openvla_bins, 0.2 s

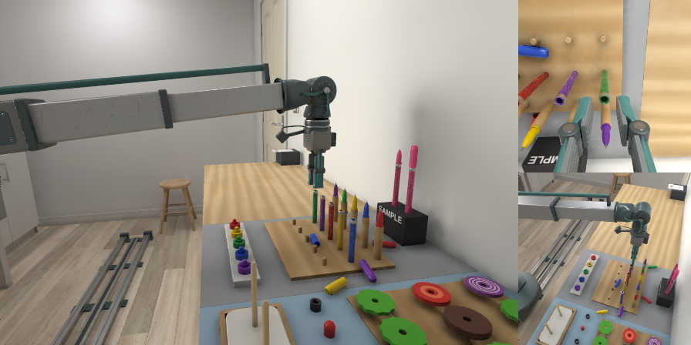R 150 22 766, 2 98 22, -18 -21 96, 25. Base. Camera 1141, -2 -97 -22

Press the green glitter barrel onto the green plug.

128 139 130 128 128 128 65 128 128 128
